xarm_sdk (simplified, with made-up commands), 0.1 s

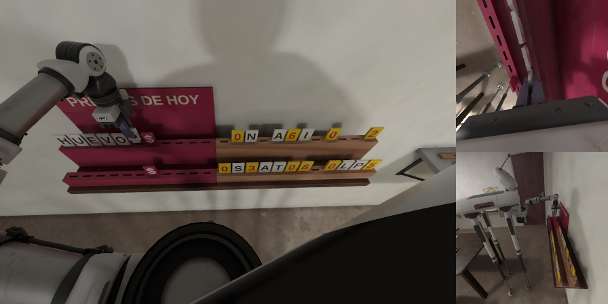R 715 108 1033, 0 -1 -100, 93 -37 0, 5. Base. Head -23 52. Camera 239 -29 1428, 56 -24 -79, -39 -92 0
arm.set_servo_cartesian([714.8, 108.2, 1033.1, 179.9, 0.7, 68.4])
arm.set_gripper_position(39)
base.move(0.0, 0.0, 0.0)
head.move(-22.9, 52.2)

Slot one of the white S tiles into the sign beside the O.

arm.set_servo_cartesian([715.3, 108.0, 1030.6, 179.9, 0.7, 68.4])
arm.set_gripper_position(0)
base.move(-0.1, -0.1, 0.0)
head.move(-22.8, 52.2)
